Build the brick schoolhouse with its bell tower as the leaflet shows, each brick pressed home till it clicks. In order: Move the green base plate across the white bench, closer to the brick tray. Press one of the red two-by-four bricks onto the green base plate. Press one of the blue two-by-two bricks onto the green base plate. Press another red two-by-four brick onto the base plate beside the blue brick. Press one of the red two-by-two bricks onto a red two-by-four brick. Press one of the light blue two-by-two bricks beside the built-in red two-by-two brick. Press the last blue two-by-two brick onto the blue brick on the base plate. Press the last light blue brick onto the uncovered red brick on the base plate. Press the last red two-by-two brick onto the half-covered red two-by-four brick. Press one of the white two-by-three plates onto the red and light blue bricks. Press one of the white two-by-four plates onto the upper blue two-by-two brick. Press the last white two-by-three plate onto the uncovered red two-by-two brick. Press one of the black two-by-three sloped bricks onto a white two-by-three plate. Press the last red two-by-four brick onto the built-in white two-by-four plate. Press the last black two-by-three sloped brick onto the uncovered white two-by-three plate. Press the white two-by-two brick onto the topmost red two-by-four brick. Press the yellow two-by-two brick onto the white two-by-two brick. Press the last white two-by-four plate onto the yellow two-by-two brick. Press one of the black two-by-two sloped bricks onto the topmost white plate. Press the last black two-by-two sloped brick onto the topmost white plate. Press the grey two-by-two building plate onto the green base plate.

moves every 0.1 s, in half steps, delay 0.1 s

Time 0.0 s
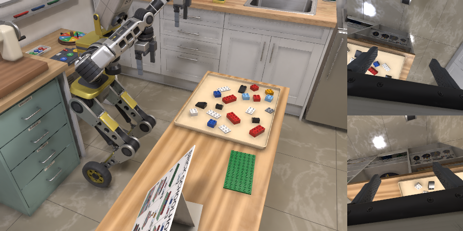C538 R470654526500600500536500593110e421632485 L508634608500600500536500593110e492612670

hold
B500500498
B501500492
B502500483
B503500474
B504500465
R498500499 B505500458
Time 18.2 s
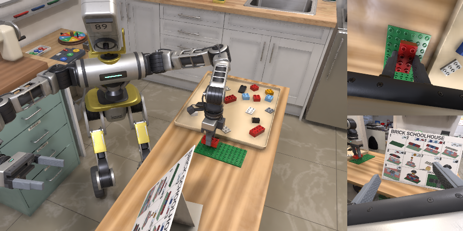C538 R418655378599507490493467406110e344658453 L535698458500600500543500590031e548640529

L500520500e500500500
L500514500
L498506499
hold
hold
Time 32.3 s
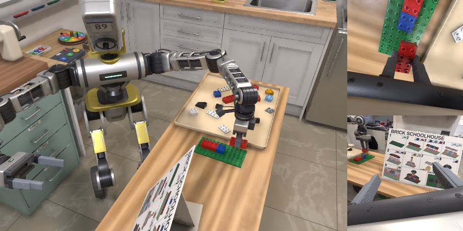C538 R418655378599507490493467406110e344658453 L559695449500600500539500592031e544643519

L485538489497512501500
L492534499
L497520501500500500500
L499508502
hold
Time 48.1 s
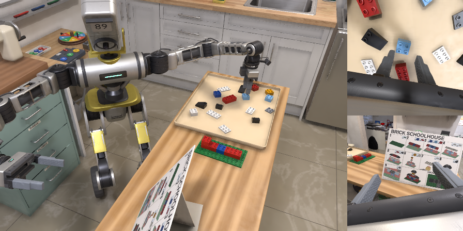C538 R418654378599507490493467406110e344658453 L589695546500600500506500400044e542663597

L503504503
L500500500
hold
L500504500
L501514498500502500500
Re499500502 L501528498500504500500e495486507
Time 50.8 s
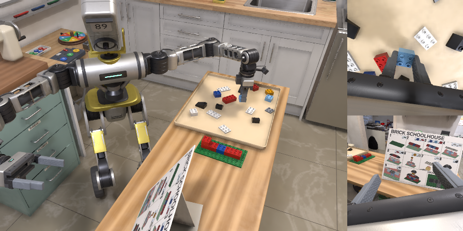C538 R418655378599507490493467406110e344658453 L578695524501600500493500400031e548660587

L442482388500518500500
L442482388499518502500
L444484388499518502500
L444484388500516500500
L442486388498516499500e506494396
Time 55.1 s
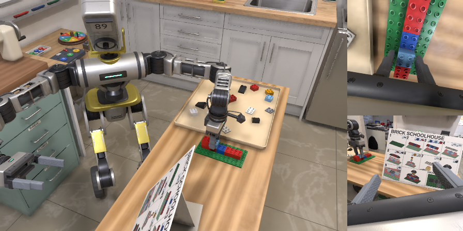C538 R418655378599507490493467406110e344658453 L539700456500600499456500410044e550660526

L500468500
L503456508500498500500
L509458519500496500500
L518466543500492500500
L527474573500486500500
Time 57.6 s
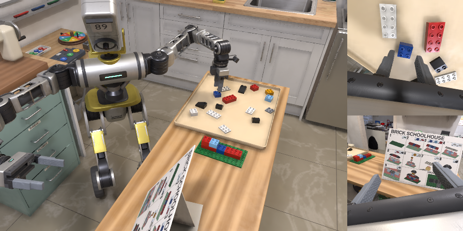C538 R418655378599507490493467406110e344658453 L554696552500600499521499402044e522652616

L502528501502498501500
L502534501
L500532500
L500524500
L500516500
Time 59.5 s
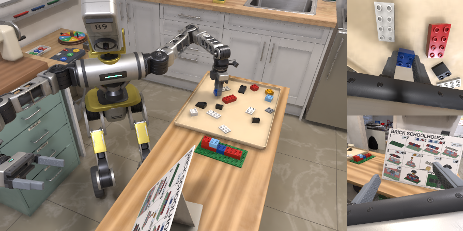C538 R418654378599507490493467406110e344658453 L554700550500600500521500402031e525652614

L496468413500516500500e575508437
L494472393500520500500
L493476381500522500500
L494482378500524500500
L494486378500524500500
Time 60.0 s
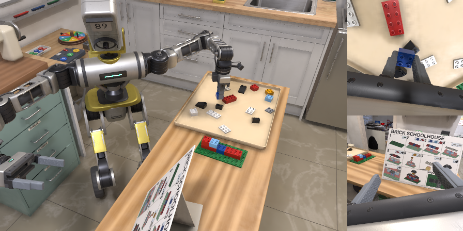C538 R418655378599507490493467406110e344658453 L553692524500600500503500400031e547655590

L493488377500524500500
L493488377498524499500
L493490375498524499500
L493490375498524499500e509518364
L493494377500524500500e496498374
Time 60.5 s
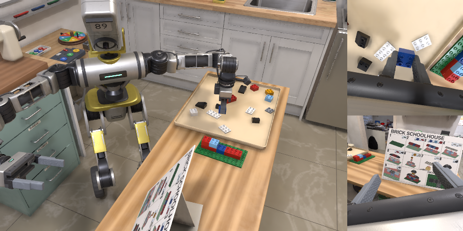C538 R418655378599507490493467406110e344658453 L551689490500600500481500402031e556664552

Re499500502 L493496377498524499500e486478387
Re502500501 L492500379498524499500e479462399
L493506390498522499500e473456412
L495512406496518498500e472468429
L496522435496512498500e480486452
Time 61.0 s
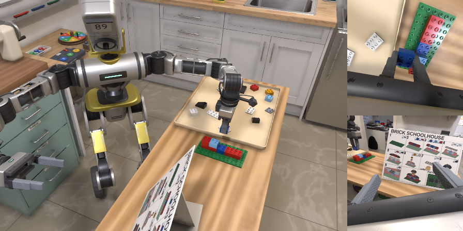C538 R418655378599507490493467406110e344658453 L549689459499600501461501408031e549656525

L495532461498508499500
L496538483
L496538498
L497524503
hold
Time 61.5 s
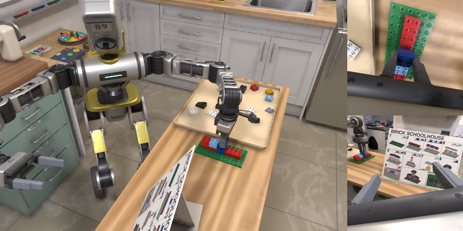C538 R418655378599507490493467406110e344658453 L547697452500600500456500410031e548658522

hold
hold
L499500502
L497502503
hold
L497504501
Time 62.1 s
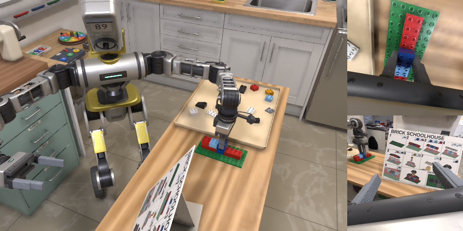C538 R418655378599507490493467406110e344658453 L547698452500600500456500410031e548659523

L498504499
L498508499
L500514500
L502520501
L502522501501500498500
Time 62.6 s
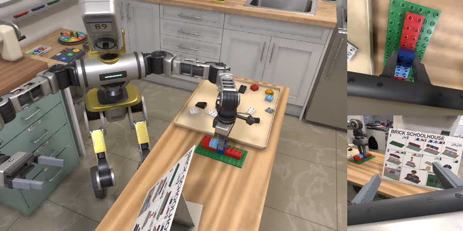C538 R418654378599507490493467406110e344658453 L546699452500600499456499410031e549659523

hold
L502510501
L502504501
L502502501
hold
hold
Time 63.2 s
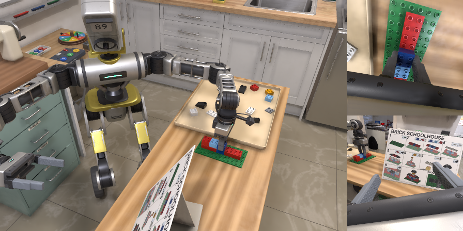C538 R418655378599507490493467406110e344658453 L546700452500600500456500410031e549659523

L500502500500500500515
L500502500500500500513
L500500500
hold
L500488500
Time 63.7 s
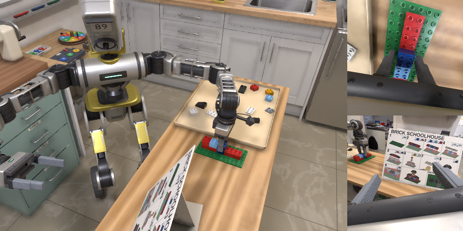C538 R418655378599507490493467406110e344658453 L547700452500600500456500410044e549659523

L500468500
L504456506
L514458519
L531466540500502500500
L549476563500504500500
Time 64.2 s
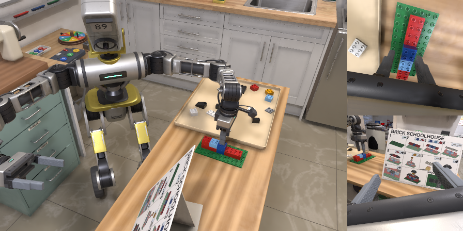C538 R418655378599507490493467406110e344658453 L550690457500600500456500410044e550656526

L566484583500504500500
L576492596500506500500
L580496602502506501500
L581500605502506501500
L581502605500506500500
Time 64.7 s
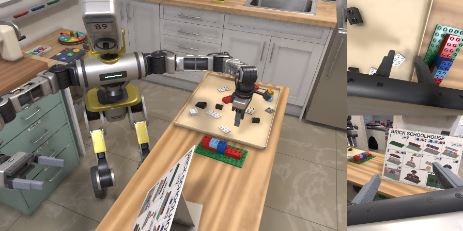C538 R418655378599507490493467406110e344658453 L570688482500600500451500413044e555658548

L581504605500506500500
L580504602500506500500
L580506602501506498500
L582506603503506499500
L582508603502506501500
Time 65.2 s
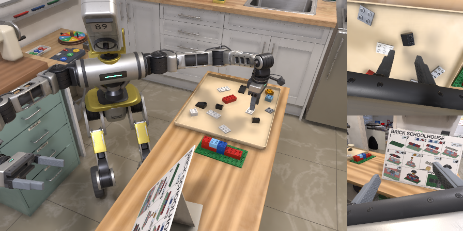C538 R418655378599507490493467406110e344658453 L592689510500600500446500416044e555660567

L580510602500506500500
L579510604501506498500
L576512596501506498500
L568516584
L554520567501504498500
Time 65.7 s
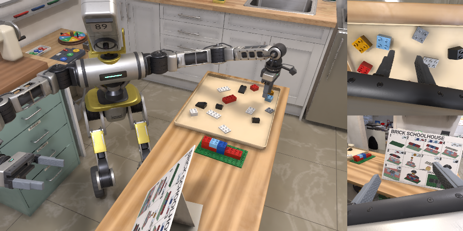C538 R418655378599507490493467406110e344658453 L612693536500600500442499419044e554660572

L535522544
L520518524
hold
hold
hold
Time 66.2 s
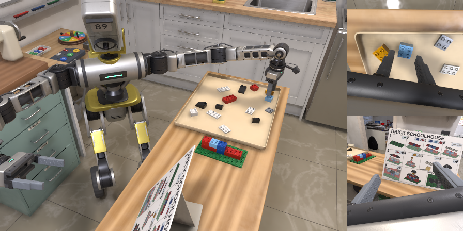C538 R418655378599507490493467406110e344658453 L617696543500600500441500419044e554660572

hold
L501514498
L501530498
L502536501
L500534500
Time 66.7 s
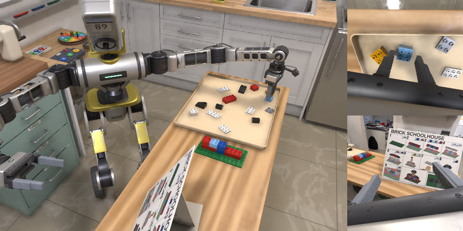C538 R418655378599507490493467406110e344658453 L617701543500600500441500419044e553661573

L500524500
L500514500
L500506500
hold
hold
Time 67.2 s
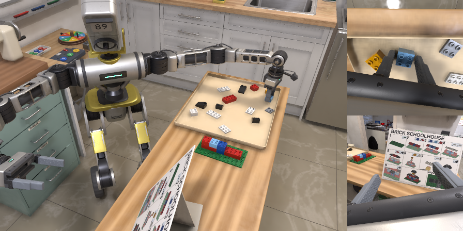C538 R418655378599507490493467406110e344658453 L617705543500600500441500419044e553661574

L500500500500500500460
L500500500500500500460
L500500500500500500465
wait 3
L497488497
L493474491
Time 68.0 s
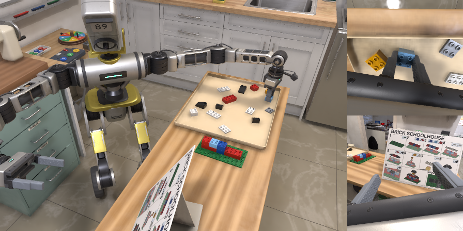C538 R418655378599507490493467406110e344658453 L617705543500600500441500419031e553661574

L482470470500498500500
L471474452
L457478429500496500500
L444478412499496502500
L436480402499496502500
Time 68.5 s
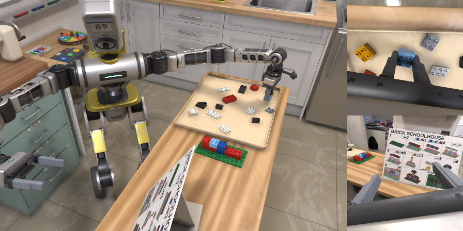C538 R418655378599507490493467406110e344658453 L610698530501600500443500418031e554661572

L435480398499494502500
L434482397500494500500e507492455
Re502496501 L434484395500494500500e507488449
L434486397499494502500
L435486398499494502500
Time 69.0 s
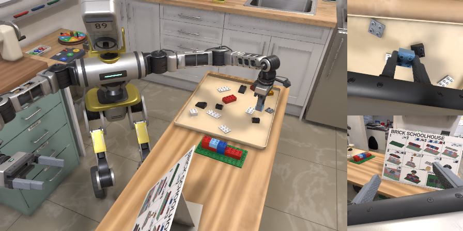C538 R418655378599507490493467406110e344658453 L592693503501600500447500415031e555659560

L434486397500496500500
L434488397500496500500
L434490395500494500500
L434490395500494500500
L434492397498494499500
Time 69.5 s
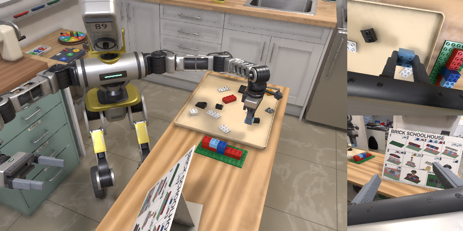C538 R418655378599507490493467406110e344658453 L574689475500600501452501412031e553657537

L435496400498494499500
L440504408
L447510422500496500500e469490432
L460520447
L472528468497498501500
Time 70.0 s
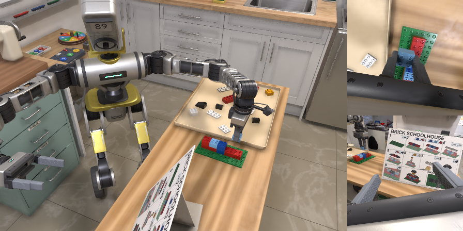C538 R418655378599507490493467406110e344658453 L558690451500600501456501410031e546655518

L484536487
L492534499
L497522503
hold
hold
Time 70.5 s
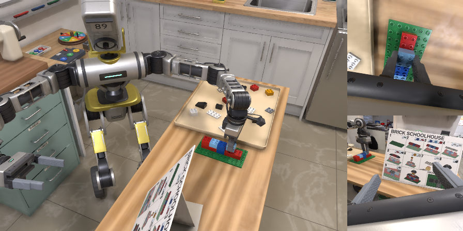C538 R418655378599507490493467406110e344658453 L554697448500600500456500410031e546658519

hold
L499500502
L497502501
L497504501
hold
L499504502
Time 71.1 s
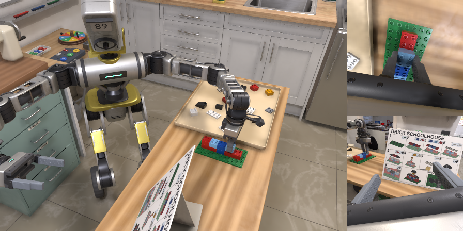C538 R418655378599507490493467406110e344658453 L554698449500600500456500410031e546658519

L499508502
L500516500
L500520500
L500522500503500499500
L500518500
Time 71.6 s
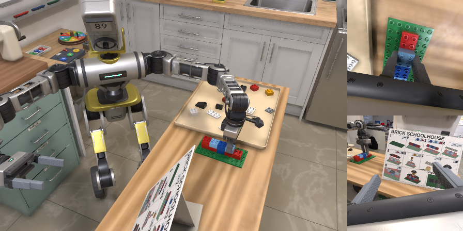C538 R418654378599507490493467406110e344658453 L554699449501600500456500410031e547659519

L500510500502500501500
L500504500
L500502500
hold
hold
L500502500500500500514
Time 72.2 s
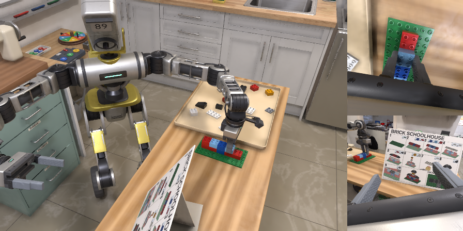C538 R418655378599507490493467406110e344658453 L554699449501600500456500410031e547659519

L500502500500500500512
hold
hold
L500488500
L500470500
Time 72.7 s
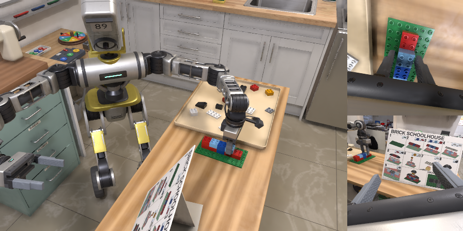C538 R418655378599507490493467406110e344658453 L554699449501600500456500410043e547659519

L502460505
L506460516500502500500
L515468535500506500500
L525476559500510500500
L536482583502514501500
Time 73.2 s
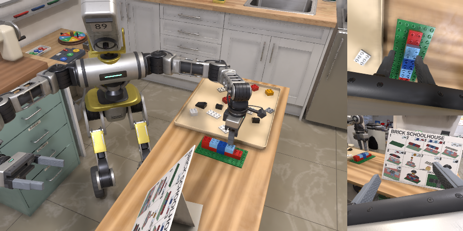C538 R418655378599507490493467406110e344658453 L557690456501600500453500412043e549656525

L542488599501516503500
L547494608499518502500
L548498610500518500500
L547500612502518501500
L547500612502520501500
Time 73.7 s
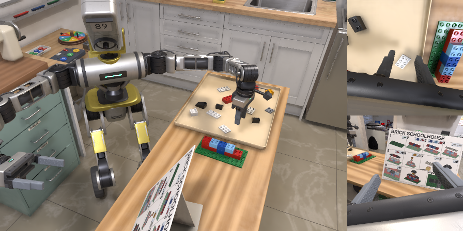C538 R418655378599507490493467406110e344658453 L569688485500600500439500421043e555658551

L547502612500520500500
L547502612500518500500
L548504610502518501500
L548504610502518501500
L547506612500518500500
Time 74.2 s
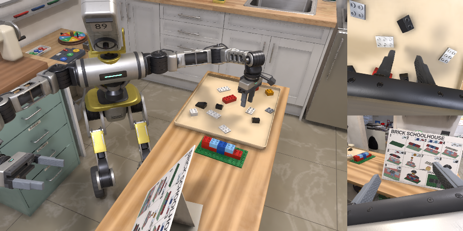C538 R418655378599507490493467406110e344658453 L582689515500600500426500433043e553660575

L547506612500518500500e478510567
L548506610501518498500e479512558
L548508610500520500500e475506552
Re499498502 L547510612500520500500e473484552
Re499500502 L546512610502518501500e470466548
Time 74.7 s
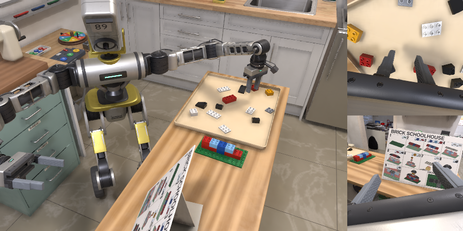C538 R418654378599507490493467406110e344658453 L595691545500600499415499447043e546661592

L543512602503516499500e472458538
L538514588501514498500e476466529
L530516567501512498500
L520520544500508500500
L511516524500504500500
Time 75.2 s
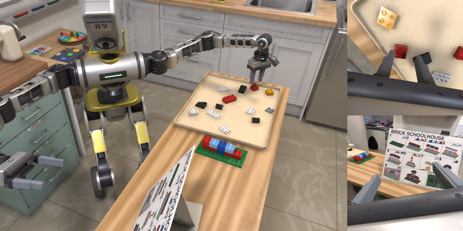C538 R418654378599507490493467406110e344658453 L604695566500600500409500458043e541654598

L504508511
hold
hold
hold
L498514499500490500500
L497528497500482500500
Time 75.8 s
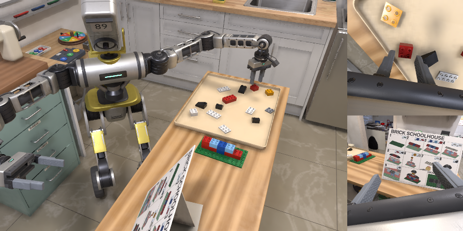C538 R418655378599507490493467406110e344658453 L605696567500600500410500457043e541654599

L499534497500486500500
L500534500
L500526500
L498514499
L500506500
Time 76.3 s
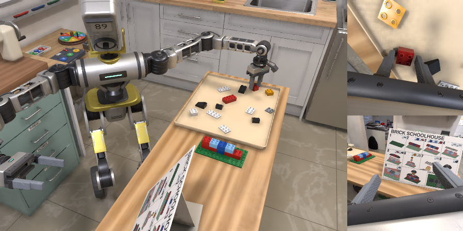C538 R418655378599507490493467406110e344658453 L604704567500600500413500450043e540655600

L500502500
hold
L500500500500500500460
L500500500500500500460
L500500500500500500460
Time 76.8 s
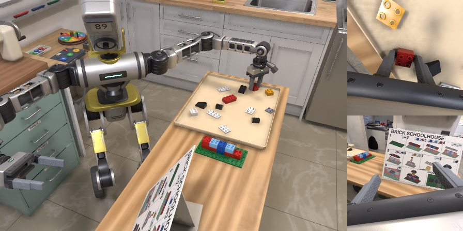C538 R418655378599507490493467406110e344658453 L604705567500600500413500450031e540655600

hold
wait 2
L499486497
L496474489
L488472467500496500500
L482476442500492500500
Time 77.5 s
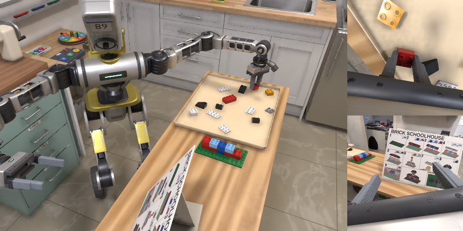C538 R418655378599507490493467406110e344658453 L604701565500600500414500450031e541654599

L475478417500488500500
L467480401500486500500e523512468
L462482387500486500500
L462482383500484500500
L462484381499482502500
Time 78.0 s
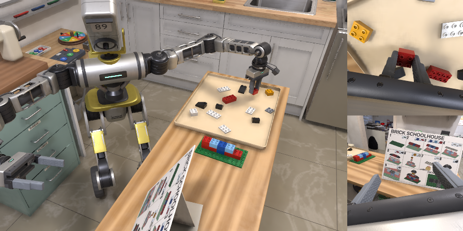C538 R418655378599507490493467406110e344658453 L595696540501600500420501440031e547656589

L462486381499484502500
L460486382500484500500
L460486382500484500500
L462488381500482500500
L462490381500482500500e516516398
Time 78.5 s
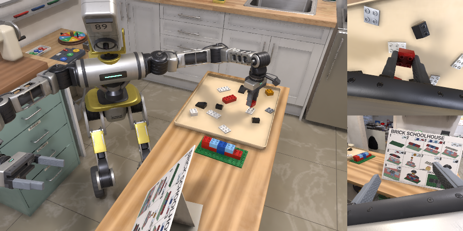C538 R418655378599507490493467406110e344658453 L585692508500600500430500428031e555662565

L461490380500484500500e507506398
L461490380498484499500
Re499500502 L461492380498484499500e491488396
Re499500502 L460492382500484500500e481474398
L460494382500484500500e472464398
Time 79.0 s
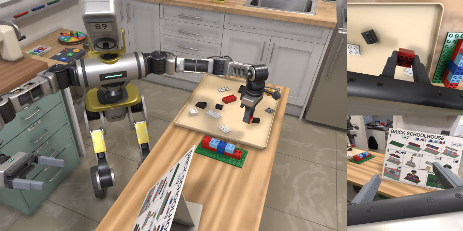C538 R418654378599507490493467406110e344658453 L574689476500600500443500418031e553660537

R500502500 L462498383498484499500
L464502393498486499500
L467510409498488499500
L475522437499490497500
L482530462
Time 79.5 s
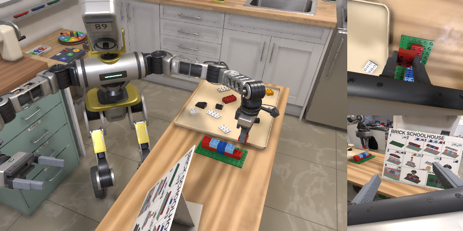C538 R418655378599507490493467406110e344658453 L564690448500600500454500411031e543656513

L490536483500498500500
L493536497
L497524501
L499508502
hold
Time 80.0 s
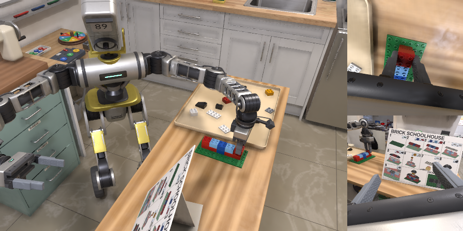C538 R418655378599507490493467406110e344658453 L562697445500600500456500410031e542659512

hold
L497502501
L497502503
L497502501499500502500
L497502501
L498506499
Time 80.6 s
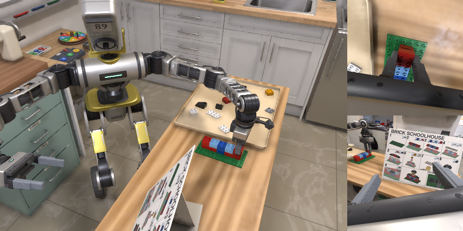C538 R418655378599507490493467406110e344658453 L561698445500600500456500410031e543659513

L500508500
L500514500
L500520500
L500522500
hold
